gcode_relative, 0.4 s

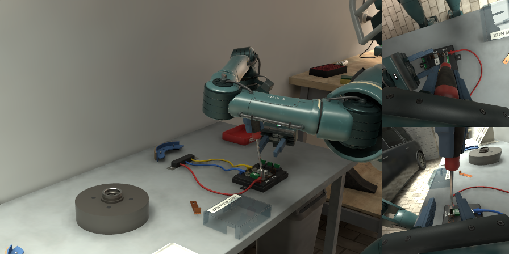R 382 3 109, -14 94 -30, 99 14 0, 42. L 410 46 191, -19 -9 -98, 47 86 -17, 29. Base. Camera -286 1294 652, 57 -76 -31, -80 -60 2

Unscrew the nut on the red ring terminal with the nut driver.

T1 G91 G1 X-3.1 Y25.0 Z-6.0 A0.3 B-0.1 C0.1 S24.2
T2 G91 G1 X-20.2 Y-10.6 Z2.3 A4.0 B-7.5 C-1.1 S0.0
